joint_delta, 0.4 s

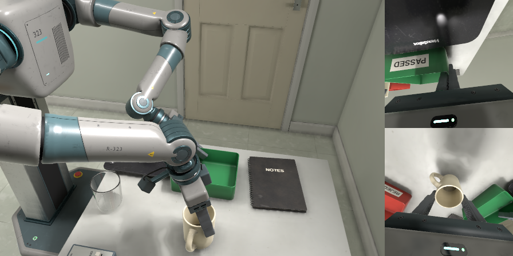R joints 106 53 -122 89 99 -57 4, 694 -393 79, 22 12 -97, -48 88 0, 78. L joints 87 -3 -115 101 32 -86 118, 652 -117 36, 78 -1 -62, 1 100 0, 2. Torso joints 639. Camera 754 -859 700, -15 79 -60, 98 19 0

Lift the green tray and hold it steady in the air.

R520503508506508477501490 L508503507509506495498498
